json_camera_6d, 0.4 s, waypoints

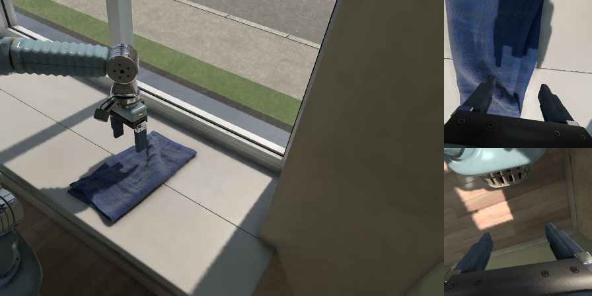R -391 245 412, -13 75 65, 64 -44 63, 94. L -252 -23 864, -13 75 65, -80 -46 38, 76. Camera 1311, 13 -75 -65
{"right": {"position": [-0.391, 0.245, 0.412], "rotation": [-0.757, -0.496, 0.424, 0.640, -0.436, 0.633], "gripper": 0.094}, "left": {"position": [-0.252, -0.023, 0.864], "rotation": [-0.580, 0.475, -0.662, -0.805, -0.460, 0.375], "gripper": 0.076}}

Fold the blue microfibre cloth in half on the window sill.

{"right": {"position": [-0.391, 0.245, 0.412], "rotation": [-0.757, -0.495, 0.425, 0.640, -0.436, 0.632], "gripper": 0.094}, "left": {"position": [-0.252, 0.008, 0.898], "rotation": [-0.597, 0.464, -0.655, -0.792, -0.472, 0.388], "gripper": 0.032}}
